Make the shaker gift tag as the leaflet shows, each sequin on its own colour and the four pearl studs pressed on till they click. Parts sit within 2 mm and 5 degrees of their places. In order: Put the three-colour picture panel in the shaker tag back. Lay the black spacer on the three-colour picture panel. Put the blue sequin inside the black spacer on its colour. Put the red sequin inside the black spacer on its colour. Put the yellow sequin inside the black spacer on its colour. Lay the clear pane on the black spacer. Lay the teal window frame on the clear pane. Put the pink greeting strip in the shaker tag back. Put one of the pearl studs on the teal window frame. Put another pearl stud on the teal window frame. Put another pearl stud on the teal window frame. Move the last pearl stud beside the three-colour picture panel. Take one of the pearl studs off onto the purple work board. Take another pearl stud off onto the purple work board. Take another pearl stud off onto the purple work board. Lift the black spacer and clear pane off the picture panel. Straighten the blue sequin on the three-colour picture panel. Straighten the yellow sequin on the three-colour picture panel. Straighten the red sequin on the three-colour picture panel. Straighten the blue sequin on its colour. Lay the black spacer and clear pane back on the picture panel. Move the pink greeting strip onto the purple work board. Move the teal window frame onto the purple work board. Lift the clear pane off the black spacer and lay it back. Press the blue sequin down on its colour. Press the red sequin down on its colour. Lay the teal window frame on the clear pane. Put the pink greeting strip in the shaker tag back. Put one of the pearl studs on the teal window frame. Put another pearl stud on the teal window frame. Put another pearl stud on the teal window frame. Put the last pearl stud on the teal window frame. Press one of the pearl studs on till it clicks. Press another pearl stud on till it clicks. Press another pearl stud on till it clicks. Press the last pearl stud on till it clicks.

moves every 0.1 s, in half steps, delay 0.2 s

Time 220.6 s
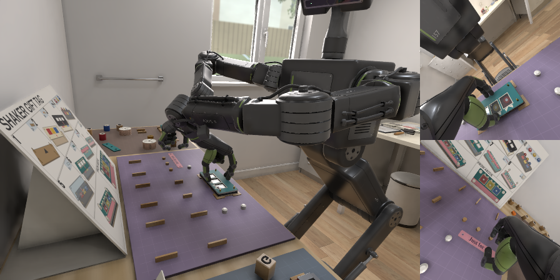C518 R471574451500600502409500458013t518527606i517567607m506543575r490540566l479539560e498499534 L508577409501600504409502460043t514481624i523424625m506422625r490460562l479461557e542520357

L501500499r500500497l500500498
L501498499
L503496497t501486498r500499498l500499498
L504494499
L503492500
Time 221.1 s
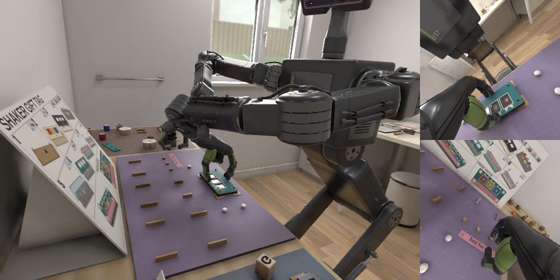C518 R471574451500600502409500458013t518527606i517567607m506543575r490540566l479539560e498499534 L508577409501600504409502460043t515482624i524424625m507422625r490460559l479460553e542520357

L503490500r499499499l500499498
L501490499
L501490499
L501490499r500499499
L503488500
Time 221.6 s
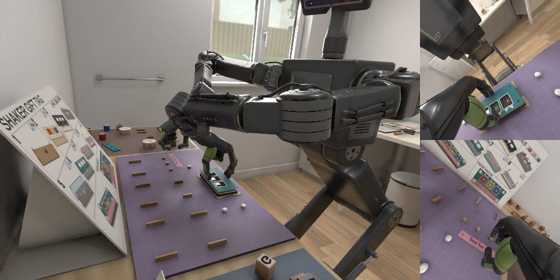C518 R471574451500600502409500458013t518527606i517567607m506543575r490540566l479539560e498499534 L508575409501600504409502460043t514481624i524425625m507422625r490459557l478458551e542519357

L503490500
L503492500
L503494497
L503494497
hold
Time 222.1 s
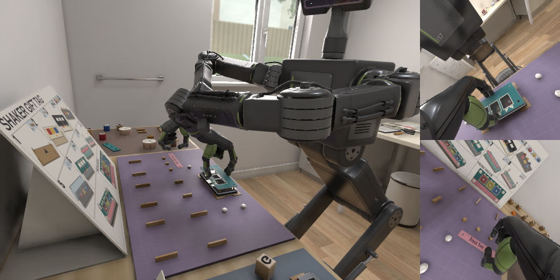C518 R471574451500600502409500458013t518527606i517567607m506543575r490540566l479539560e498499534 L508573409501600504409502460043t514481624i524425625m507422625r490458556l478458551e542518357

L503498500
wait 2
L507492490500490500500
L511484474500476500500
L519482452499456499500e546488433
L526486433499438499500e566488413
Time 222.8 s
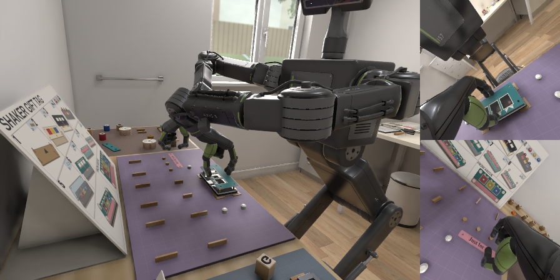C518 R471574451500600502409500458013t518527606i517567607m506543575r490540566l479539560e498499534 L508573408501600504410502457043t514481624i524425625m507422625r490458556l478458551e542518355

L529492422499426499500e587492403
L532498419499422499500
L532496419500424500500
L532498419500424500500
L532498419500424500500e614494441
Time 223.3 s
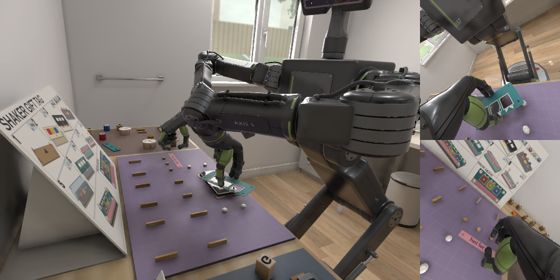C518 R471574451500600502409500458013t518527606i517567607m506543575r490540566l479539560e498499534 L515570391500600502447502415043t514481624i524425625m507422625r490458556l478458551e562516333

L531500421500424500500e613488454
L529508422500426500500
L528518429500430500500
L521526448499448501500
L512532467499468501500
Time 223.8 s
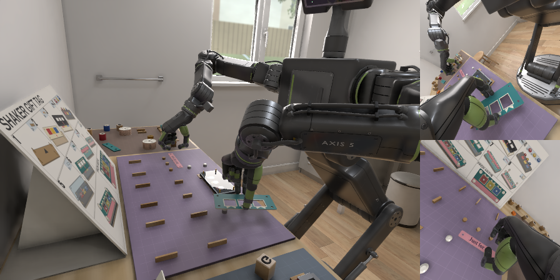C518 R471574451500600502409501458013t518527606i517567607m506543575r490540566l479539560e498499534 L522571370498600501515502401043t514481624i524425625m507422625r490458556l478458551e593515318

L506528486500484500500
L503520497
L501514501
L501510501
L501506501
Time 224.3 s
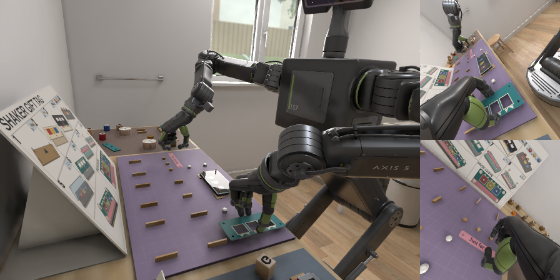C518 R471574451500600502409501458013t518527606i517567607m506543575r490540566l479539560e497499534 L526578361497600501542502409043t514481624i524425625m507422625r490458556l478458551e604517317

Lr500499500
L501500501t502491499i500502500m499505499r500500501l500501501
Lt501501500i500496500m500499500r500501506l501501503
Lt501508500i500492500m500494500l501502507
Lt501510500i500492500m500494500r500502508l501501505
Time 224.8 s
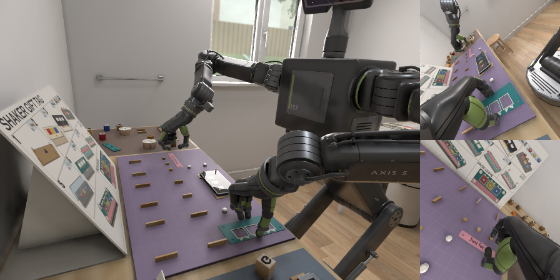C518 R471574451500600502409500458013t518527606i517567607m506543575r490540566l479539560e497499534 L526580361497600501542502409043t514481624i524425625m507422625r490457556l478459551e604517317

Lt501511500r500501505
Lt501508500r500501503l500500502
Lr500500501
Ll500500502
L501494501
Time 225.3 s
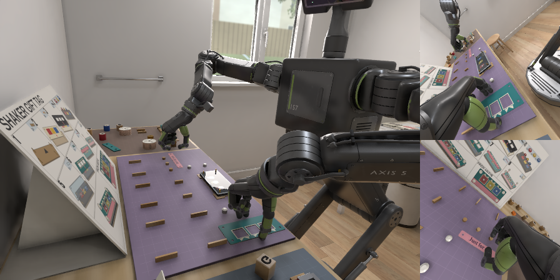C518 R471574451500600502409500458013t518527606i517567607m506543575r490540566l479539560e497499534 L525580361497600501542502409060t515491624i524417625m506416625r490460565l479460557e604517317

L501490501t500501500
L500484500t500498500
L501480499t500497500l500501501
L501472501
L501466504500502500500t499499500
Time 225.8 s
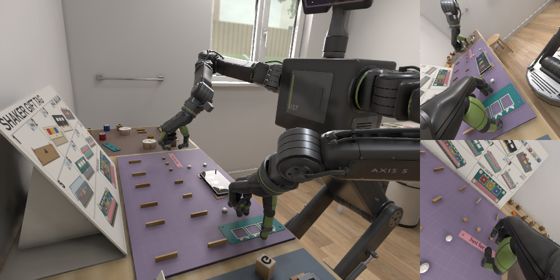C518 R471574451500600502409500458013t518527606i517567607m506543575r490540566l479539560e497499534 L525579361497600501542502409063t515494624i524417625m506416625r490460566l479460559e604517317

L497470511500510500500t500495500i500503500m500503500l501500499
L493478524500522500500t500499500i500501500m500501500l501500500e466490503
L485484547499544499500t500494500i500503500m500503500l500500499e432492509
L476488567499562499500t499500500i500499500m500499500l500499500e403498519
L472494579500574500500t500501500
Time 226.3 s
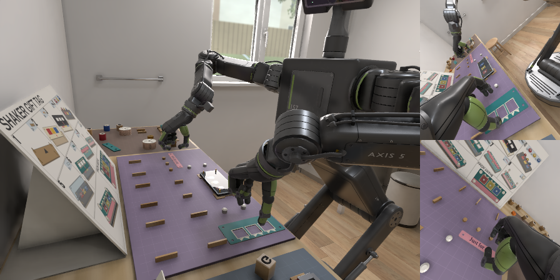C518 R471574451500600502409500458013t518527606i517567607m506543575r490540566l479539560e498499534 L525572364497600501534502406056t515489624i524418625m506418625r490460566l479461559e601515317

L472496582500576500500t500502500
L474498581500576500500
L472498582501578501500l500501500e382506569
L474498581501576501500e390498577
L474498581501576501500
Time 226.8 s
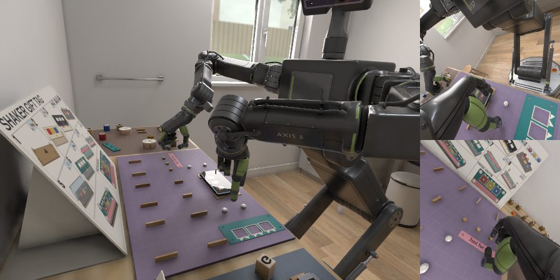C518 R471574451500600502409500458013t518527606i517567607m506543575r490540566l479539560e498499534 L517571383499600502470501405057t515489624i524417625m506417625r490460566l479460559e572516326

L474500578501574501500
L475502574501570501500
L483502554501552501500
L492504534501532501500e466496551
L497506514500514500500
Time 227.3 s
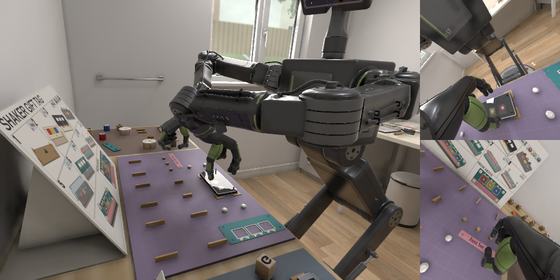C518 R471574451500600502409501458013t518527606i517567607m506543575r490540566l479539560e498499534 L510571405500600504416502446057t515489624i524417625m506417625r490460566l479461559e546517350

L500506503499504501500
L501506499
hold
hold
hold
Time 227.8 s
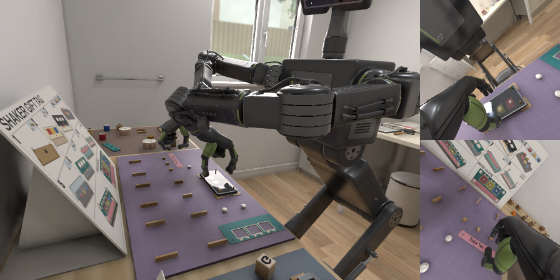C518 R471574451500600502409500458013t518527606i517567607m506543575r490540566l479539560e498499534 L508573409500600504409502460057t515489624i524417625m506417625r490460566l479461559e542517357

L503506497501502501500t500499500i500501500m500501500
L503514497
L503518497
L501516499
L503512500
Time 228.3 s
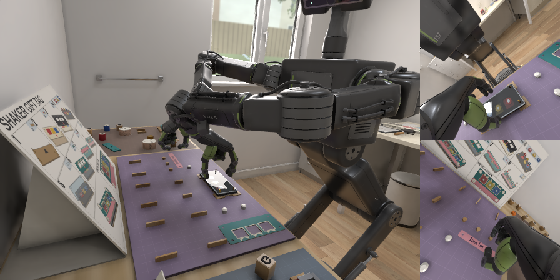C518 R471574451500600502409500458013t518527606i517567607m506543575r490540566l479539560e498499534 L508575409500600504408502460056t515489624i524418625m506418625r490460566l479461559e542518357

L503508500
hold
L501502499
Lt500494500i500506500m500506500
Lt500488500i500512500m500512500
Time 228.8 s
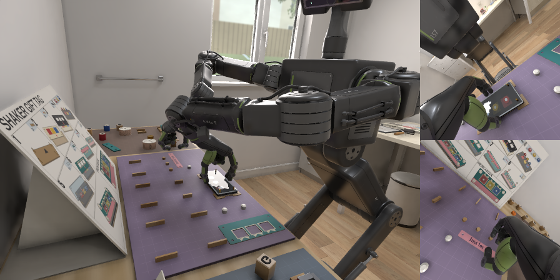C518 R471574451500600502409500458013t518527606i517567607m506543575r490540566l479539560e498499534 L508578409500600504408502460056t515488624i524418625m506418625r490460566l479461559e542520357

L503498500t500498500i500501500m500501500
Lt500494499i499501500m500501499r500500499l500499499
Lt501492499i499501500m500503499r500500497l501499498
Lt501489499i500504500m500506499l501500497
Lt501490499i500505499r500500497l501500497
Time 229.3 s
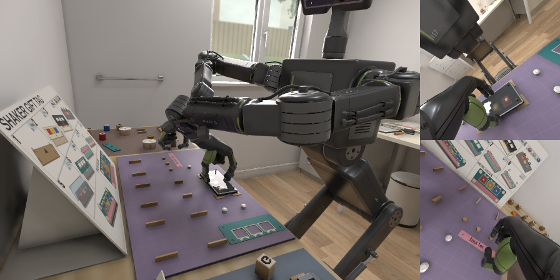C518 R471574451500600502409500458013t518527606i517567607m506543575r490540566l479539560e498499534 L508578409500600504408502460047t515484624i523423625m506421625r490460565l478461559e542520357

Lt501490498i500505499m500507498r500500497
Lt501489498r500500497l500500498
Lt501488498i499506499m500508498r500500497l500500498
hold
Lt501487498r500499497l500499498
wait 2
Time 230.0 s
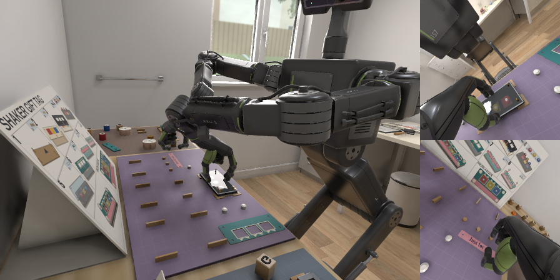C518 R471574451500600502409500458013t518527606i517567607m506543575r490540566l479539560e498499534 L508578409500600504408501460043t515482624i523424625m507422625r490460559l479460554e542520357

L501500499r499499499l500499498
L501498499
hold
L501494499r500498499
L503492500
L503490500
L501490499
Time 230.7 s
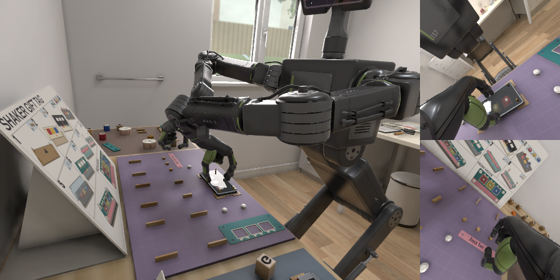C518 R471574451500600502409500458013t518527606i517567607m506543575r490540566l479539560e498499534 L508577409500600504408502460043t515481624i523424625m507422625r490458557l478459551e542520357

L501490499
L504488499
L504488499
L501488499
L501488499
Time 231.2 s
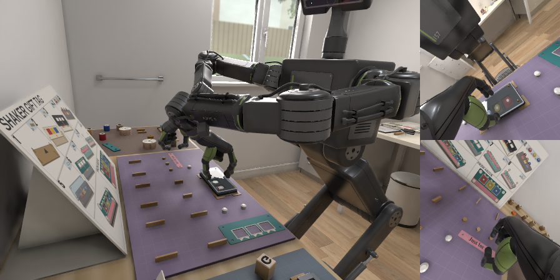C518 R471574451500600502409500458013t518527606i517567607m506543575r490540566l479539560e498499534 L508575409500600504408502460043t515481624i523424625m507422625r490457556l478459551e542519357

hold
L503494500
hold
L503498500500502500500
hold
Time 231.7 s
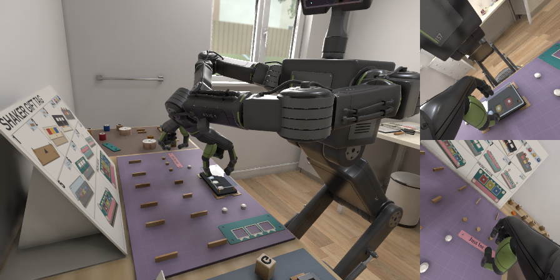C518 R471574451500600502409500458013t518527606i517567607m506543575r490540566l479539560e498499534 L508573409500600504408502460043t515481624i523425625m507422625r490457556l478459551e542518357

hold
R513494490501496501500 L508490486
R527490479500492500500 L514482469
R551482460500484500500 L524482439e529486453
R566476447500478500500 L532486416e539484440
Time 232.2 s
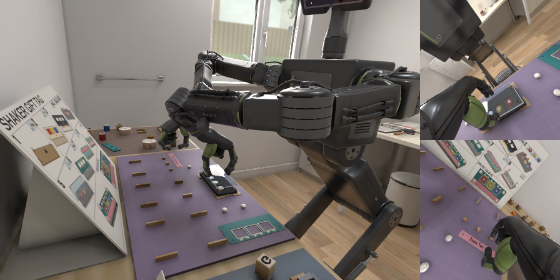C518 R472574451500600502409500458013t518527606i517567607m506543575r490540566l479539560e497499533 L508573408500600504408502461043t515481624i523425625m507422625r490457556l478459551e542518356

R558478453499480501500e488484469 L537492402e550490435
R538488473500488500500 L539496401e558498436
R518490487 L536494404500498500500e558496442
R506500497499498499500 L535498411e555498450
L528496435e539494466
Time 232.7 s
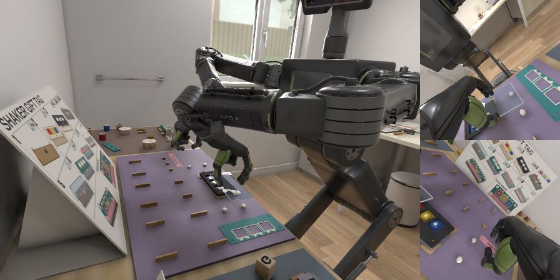C518 R484569440499600502417500445013t518527606i517567607m506543575r490540566l479539560e495495526 L516570387500600505408501461043t515481624i523425625m507422625r490457556l478459551e554515340

L518494459e521482481
L510498482
hold
hold
hold
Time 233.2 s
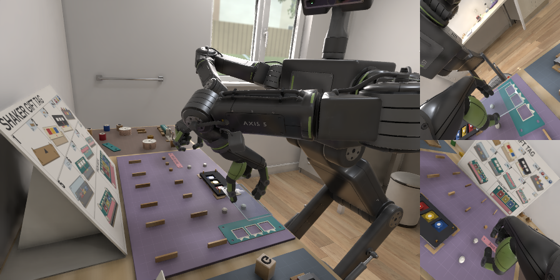C518 R485570440500600501417500444013t518527606i517567607m506543575r490540566l479539560e495496526 L522569371500600504408502460043t515481624i523425625m507422625r490457556l478459551e563513332

R503498500
Ri500500501
Rt513506503i499508505m500500506r500500501
Rt535523500i500531510m498511531r500500517l500499504
Rt546542489i503555503m497554550r497527548l496508529
Rt535555475i508561486m498597528r493578546l488541544
Rt507555467i509543480m500597494r493598515l479576524
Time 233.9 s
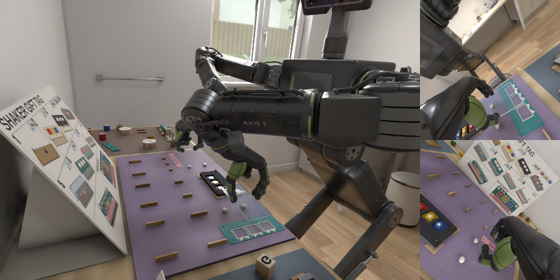C518 R485569440499600501417500444012t533534609i516579614m506543585r490539570l479539561e495496526 L522569371500600504408502460043t515481624i523425625m507422625r490457556l478459551e563513332

Rt490539474i507520485r496576484l484574496
Rt488520486i503504497m501511492r500525487l493538487
Rt494504499i498488511m500494505r500504497l499511491
Rt498486510i491460526m499451520r501480511l501495503
Rt491471515i490430526m500411499r504431510l507461513
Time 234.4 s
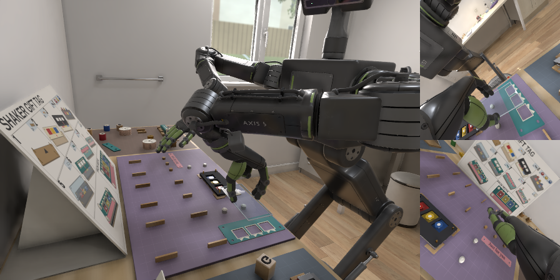C518 R485570440500600501417500444028t559602574i526641599m504650606r483639603l459617591e495496526 L522569371500600504408502460043t515481624i523425625m507422625r490457556l478459551e563513332

Rt479459509i495421512m502410466r506407476l516428495
Rt468457497i500447501m503446449r506429451l516432467
Rt475469494i501478497r503472454l505462461
Rt485482494i500496499l505491473
Rt494496497i500497499r500500493l504500493
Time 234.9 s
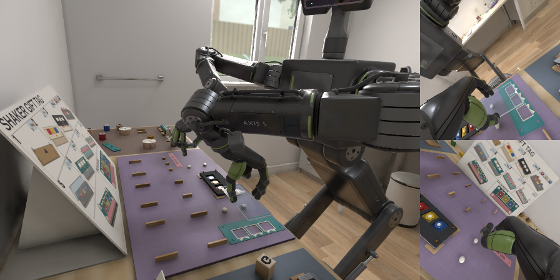C518 R485570440500600501417500444000t537563587i516556627m506546588r489543588l472547588e495496526 L522569371500600504408502460043t515481624i523425625m507422625r490457556l478459551e563513332

R503498500t498498499i501496499m500500499l501500495
R510500493499504504500t499498499r500500499
R518502481497510509500
R534504463493518516500
R548504449490526521500t499500500
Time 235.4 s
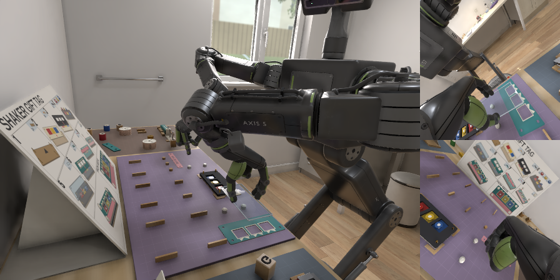C518 R485570440498600501417499445000t522545581i517549625m506544574r490540566l477538560e494496525 L522569371500600504408502460043t515481624i523425625m507422625r490457556l478459551e563513332

R556502440486530526500 L501498499
R558500439485532527500
R558504439482532524500e500532335
R553508443480528523500e519520339
R541512459486520517500e526510377
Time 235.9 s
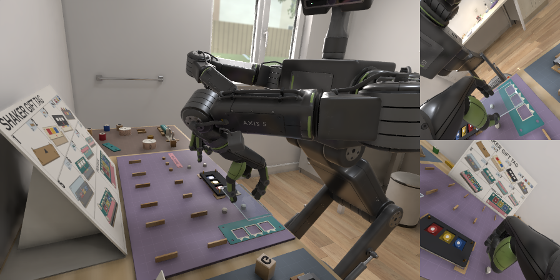C518 R496571426479597493409478466000t521544580i517548625m506544574r490540566l477538559e487502496 L522569371500600504408502460043t515481624i523425625m507422625r490457556l478459551e563513332

R527514476492514511500e522502418
R511514491e512506462
R503510500499502501500e504502487
Re499506501
R499500501
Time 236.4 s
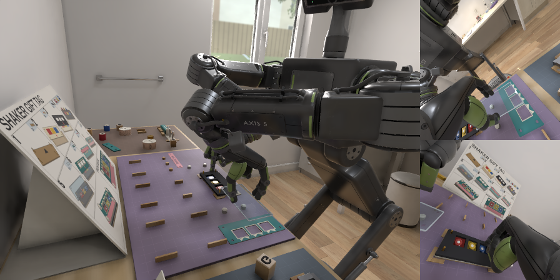C518 R505574416464592487409462485000t521544580i517548625m506544574r490540566l477538559e492505468 L522569371500600504408502460043t515481624i523425625m507422625r490457556l478459551e563512332

hold
hold
hold
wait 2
R500498506
hold
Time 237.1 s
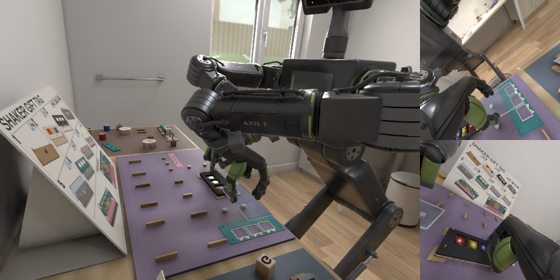C518 R505575416464592487408463485000t521544580i517548625m506544574r490540566l477538559e492506468 L522569371500600504408502460043t515481624i523425625m507422625r490457556l478459551e563512332

hold
hold
R503506503
R504512504
R503512503
R501508501
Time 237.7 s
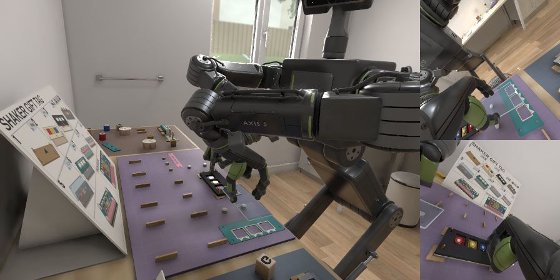C518 R505575416464592487408463485000t521544580i517548625m506544574r490540566l477538559e492507468 L522569371500600504408502460043t515481624i523425625m507422625r490457556l478459551e563512332

R501506501
R500504503
hold
Ri500499500
R501502504
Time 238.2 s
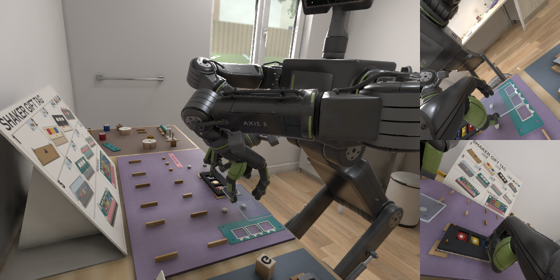C518 R505578416464592487408462485000t521544580i518548625m506544574r490540566l477538559e492508467 L522569371500600504408502460043t515481624i523425625m507422625r490457556l478459551e563512332

hold
R500502506i499499500
hold
R499502507
hold
R500500506
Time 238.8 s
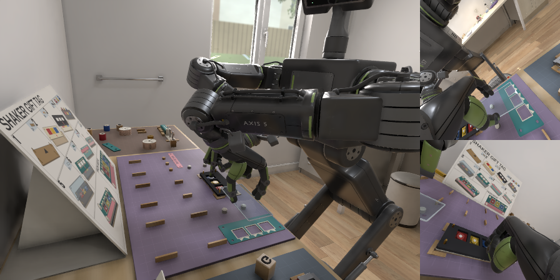C518 R505578417464592487409462485000t521544580i517548625m506544574r490540566l477538559e492508468 L522569371500600504408502460043t515481624i523425625m507422625r490457556l478459551e563512332

hold
R500498503
R501496501
R501492501i499502500
R501488501
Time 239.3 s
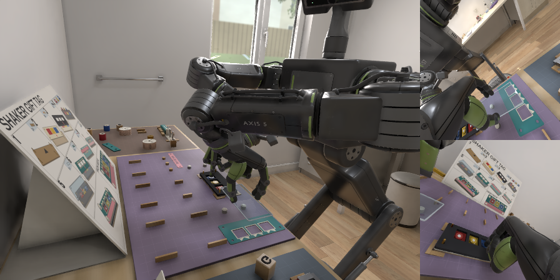C518 R505578417464592487408462485000t521544580i517547624m506544574r490540566l477538559e492508468 L522569371500600504408502460043t515481624i523425625m507422625r490457556l478459551e563512332

R500484503
R501486501i500502501
R501490501i500502501
hold
hold
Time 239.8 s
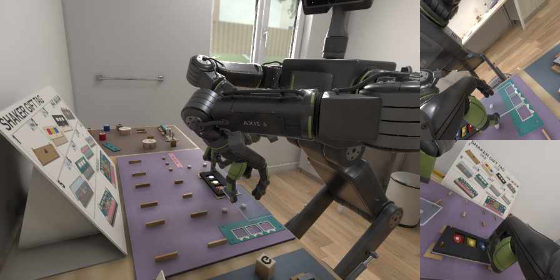C518 R505576417464592487408463485000t521544580i517546624m506544574r490540566l477538559e492506469 L522569371500600504408502460043t515481624i523425625m507422625r490457556l478459551e563512332

hold
R503504503
R504510504
R503512503
R501508501
R501506501
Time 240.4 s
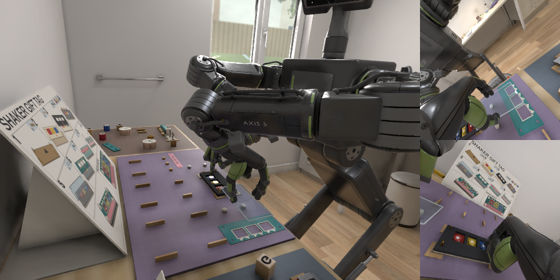C518 R505576418464593487408463485000t521544580i518548625m506544574r490540566l477538559e492507468 L522569371500600504408502460043t515481624i523425625m507422625r490457556l478459551e563512332

hold
R501502501
hold
R500500503
hold
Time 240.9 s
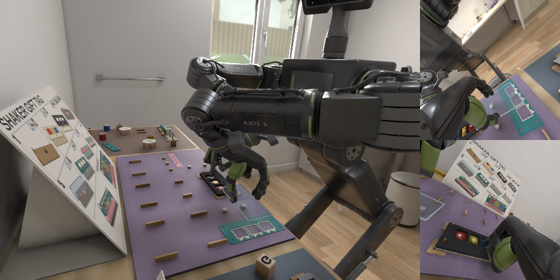C518 R505578417464592487409462485000t521544580i517548625m506544574r490540566l477538559e492508468 L522569371500600504408502460043t515481624i523425625m507422625r490457556l478459551e563512332

R499500501i499500500
hold
R499500501
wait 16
R499500501
hold
R499500501
R499498501
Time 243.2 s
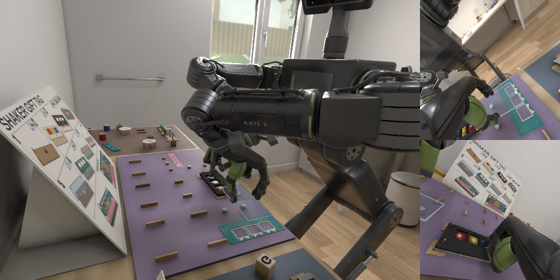C518 R505578417464592487408462485000t521544580i517548625m506544574r490540566l477538559e492508468 L522569371500600504408502460043t515481624i523425625m507422625r490457556l478459551e563512332

R499496501
R501490501
R501484501
R501484501
R501488501
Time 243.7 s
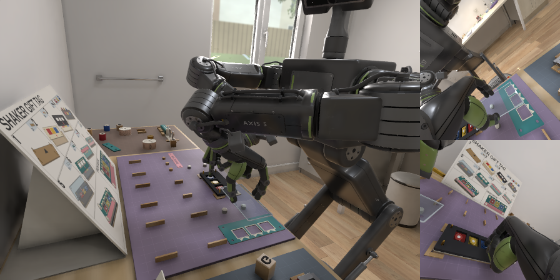C518 R504577417464593487408463485000t521544580i517548625m506544574r490540566l477538559e492507468 L522569371500600504408502460043t515481624i523425625m507422625r490457556l478459551e563512332

R501492501
hold
hold
hold
R503506503
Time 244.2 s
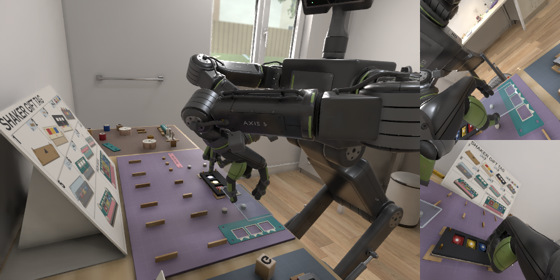C518 R504575417464592487408463485000t521544580i517548625m506544574r490540566l477538559e492506469 L522569371500600504408502460043t515481624i523425625m507422625r490457556l478459551e563512332

R503512503
R501512501
R501508501
R500506503
hold
R500502503
